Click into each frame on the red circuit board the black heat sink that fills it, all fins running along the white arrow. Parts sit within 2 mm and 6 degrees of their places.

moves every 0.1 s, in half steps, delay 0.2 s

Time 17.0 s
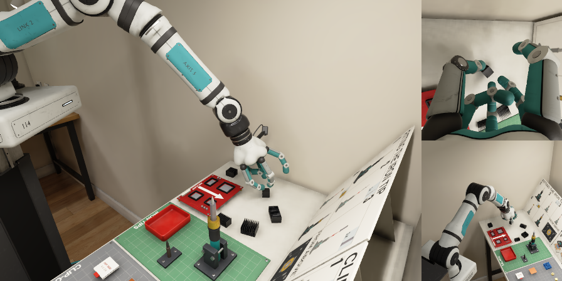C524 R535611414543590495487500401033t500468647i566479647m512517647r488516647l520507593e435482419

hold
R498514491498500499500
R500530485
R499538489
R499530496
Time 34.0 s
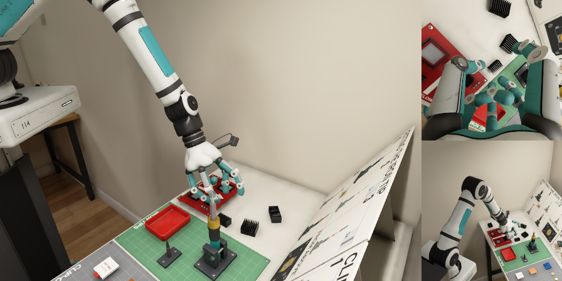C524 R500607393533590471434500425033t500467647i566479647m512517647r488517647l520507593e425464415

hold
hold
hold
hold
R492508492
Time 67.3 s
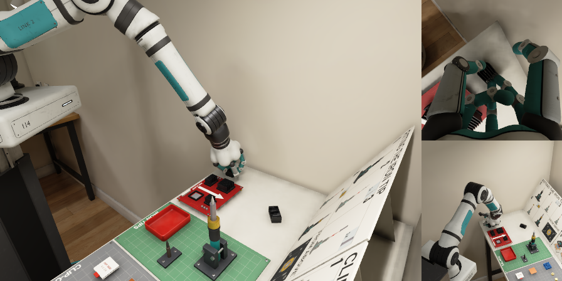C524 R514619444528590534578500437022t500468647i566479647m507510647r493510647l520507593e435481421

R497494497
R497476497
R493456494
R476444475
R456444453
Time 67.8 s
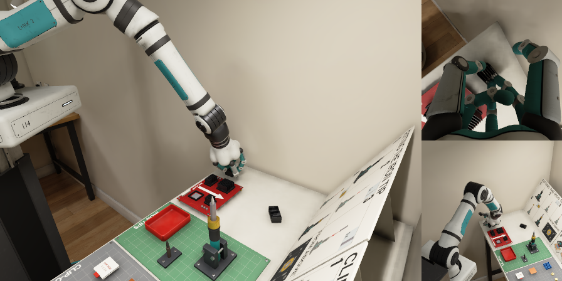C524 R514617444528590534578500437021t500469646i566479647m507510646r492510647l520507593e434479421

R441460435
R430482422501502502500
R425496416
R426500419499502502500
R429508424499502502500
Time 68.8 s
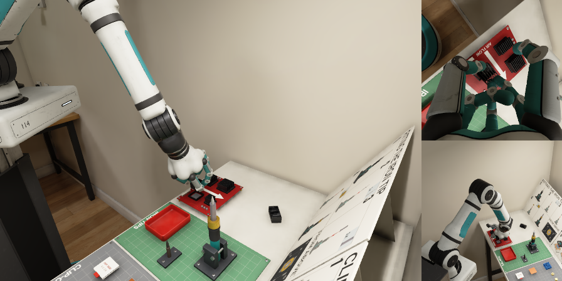C524 R485610412528590534577501436021t500469646i566479647m507510646r493510647l520507593e422463402

R496498499
hold
hold
hold
R498502501495500503500
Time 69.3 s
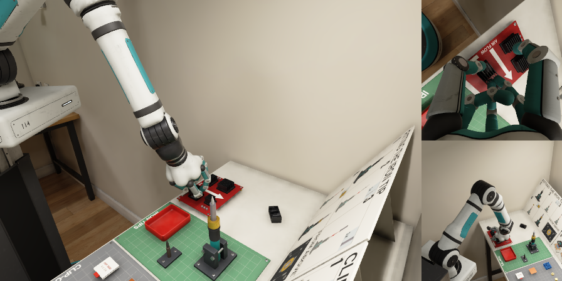C524 R484613412527590534577501436021t500469646i566479647m507510646r493510647l520507593e423465401

R499504502491500504500
R499504502
R500504500
R499504498
R498502499
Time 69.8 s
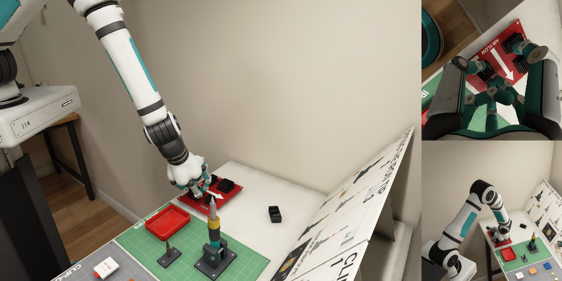C524 R484614412526592530577500436021t500469646i566479647m507510646r493510647l520507593e424465403

R498502499
R498502499
hold
hold
Rt500492500m505507500r495506500
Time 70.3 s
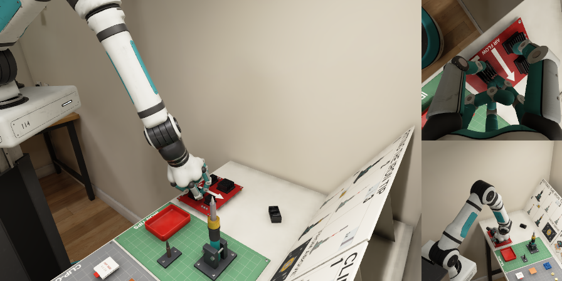C524 R484615412526592530577500436021t500469646i566479647m506510646r493510647l520507593e425466403

Rt500487500
Rt500483500r495507500
Rt500492501m504506501r497505501
Rt500501501m502502501r499502501
Rt500505500m501500501
Rt500505500r501499500
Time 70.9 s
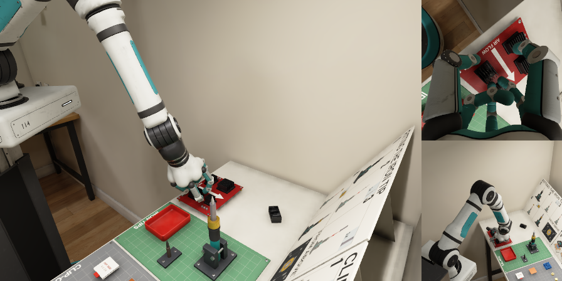C524 R484615412526592530577500436043t500454647i566479647m512518646r487517647l520507593e425466403

hold
Rt500501500
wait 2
R496484499499504496500
R494470498496504491500
R499466496492502483500m500499500
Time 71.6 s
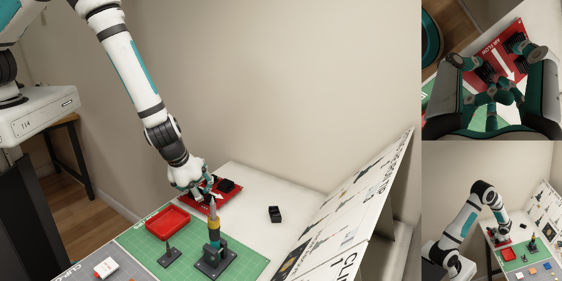C524 R484615412526592530577500436039t500459647i566479647m512517647r488516647l520507593e425466403

R506472491489500480500
R513482483489500480500
R518490480490500483500
R515498483494500490500
R509504490
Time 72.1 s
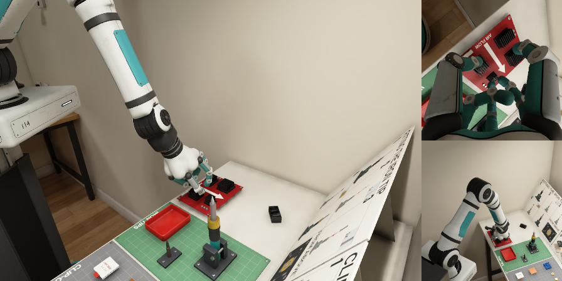C524 R486609410539589523574484435038t500459647i566479647m512516647r488516647l520507593e420460405

R503508495
R499510498
R500512500
R500516500
R502522501t500497501
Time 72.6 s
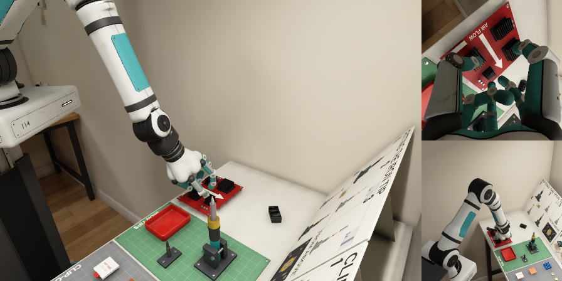C524 R489610407543588521574480436038t500460646i566479647m512516647r488516647l520507593e421462404

R504524499t500494503
Rt500490505
R507518496t500486506
R506504493t500484507
R502488494t500482506
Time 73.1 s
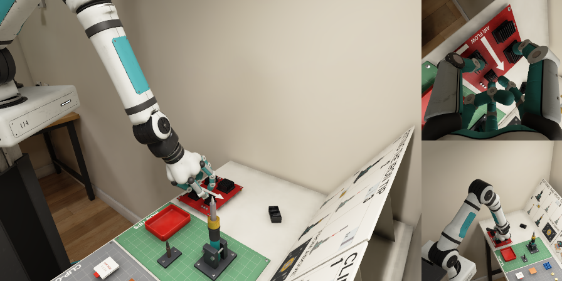C524 R488611408542588522574481435035t500465644i566479647m512516647r488516647l520507593e423463403

R498482499t500480505
R495480505499500498500t500484502
R487488511505500505500t500497498
R479500515513500514500t500510497
R480512513518500519500t500513497
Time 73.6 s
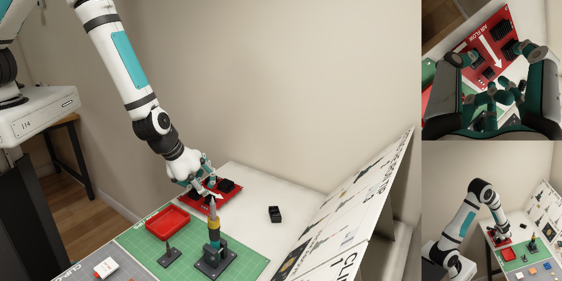C524 R488608408542588522574481435048t500445651i566479647m512516647r488516647l520507593e420460404

R483520510517500521500t500510498
R490524506511500513500t500506499
R496524501
R496522499
R499516498
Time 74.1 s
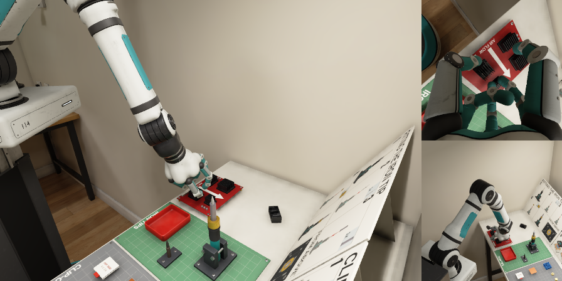C524 R484612412529590533575500434039t500458647i566479647m512516647r488516647l520507593e423464402

R499508498
R498502499
hold
hold
Rt500510500m495494500r505494500
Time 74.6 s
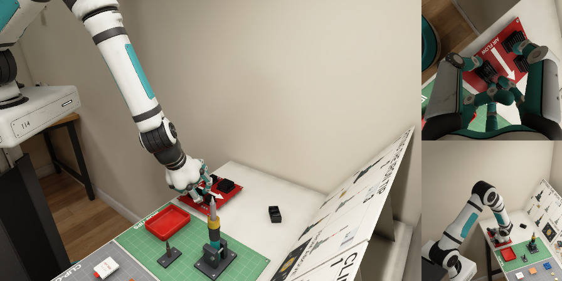C524 R484616412529590533575500434038t500459647i566479647m512516647r488516647l520507593e425467401

hold
hold
hold
Rt500503500m497496499r502496499
Rt500504499m497494498r502494497
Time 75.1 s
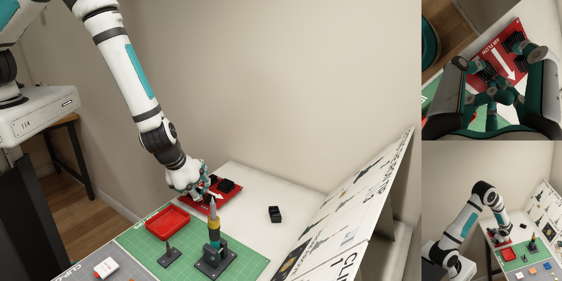C524 R484616412529590533575500434025t500468647i566479647m509512647r492512648l520507593e425467401

Rt500505498m496493497r503493496
Rt500506497m496492496r503492495
Rt500507496m496492495r504492494
Rt500509496r504491494
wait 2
R498494499
R498492499
R496492499
hold
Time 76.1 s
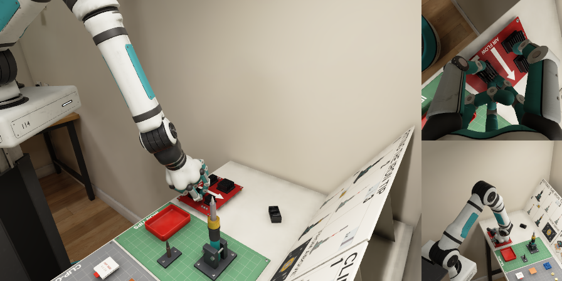C524 R484616412529590533575500434022t500468647i566479647m507510647r492511647l520507593e425467401

hold
R498496499
Rt500492500m504506500r495507500
Rt500487500m505507500
Rt500482500
Rt500493500m504505501r496506501
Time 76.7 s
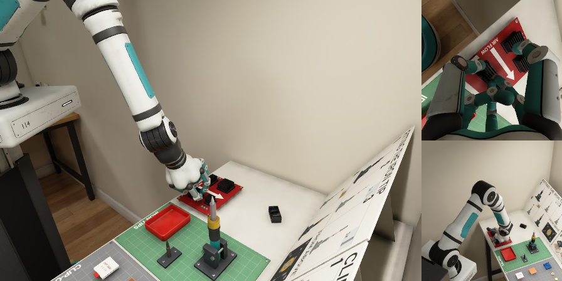C524 R484615412529590533575500434026t500466646i566479647m508512646r491512646l520507593e424466401

Rt500502500m502502500r499502500
Rt500506500m501500500
Rr501499500
Rt500502500
hold
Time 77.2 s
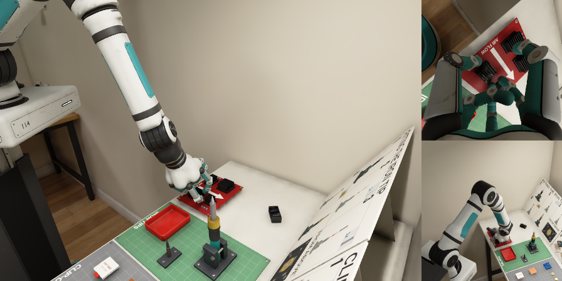C524 R484615412529590533575500434041t500458647i566479647m512517647r487518646l520507593e424466401

hold
R498478499
R496456499
R490436497
R482424497
R469416498
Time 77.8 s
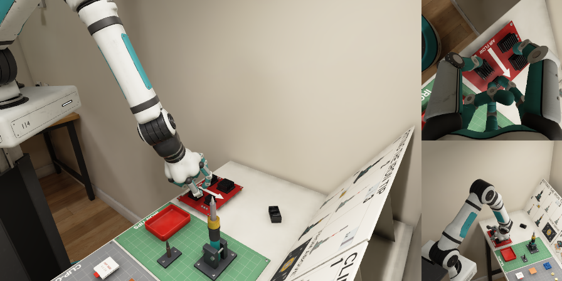C524 R484609411529590533575500434039t500459647i566479647m512517647r488517646l520507593e422463402

R457420497
R457436497
R466454497
R480476499
hold
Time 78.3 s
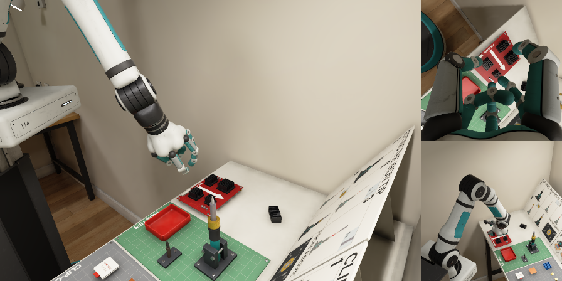C524 R475589411530590533575499434039t500459647i566479647m512517647r488517646l520507593e406447405

R498498499
hold
hold
hold
hold
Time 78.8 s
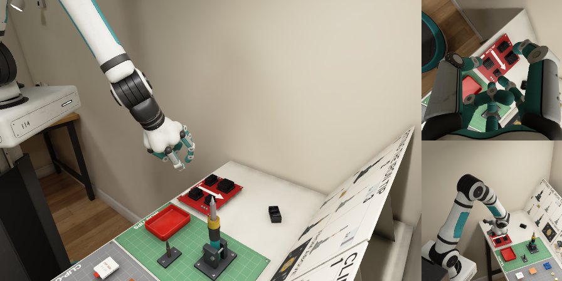C524 R474588411529590533575500434039t500459647i566479647m512517647r488517646l520507593e403445405

hold
hold
hold
hold
hold
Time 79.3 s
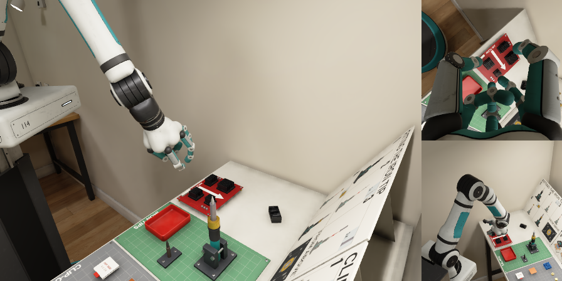C524 R474588411529590533575500434039t500459647i566479647m512517647r488517646l520507593e403445405

done
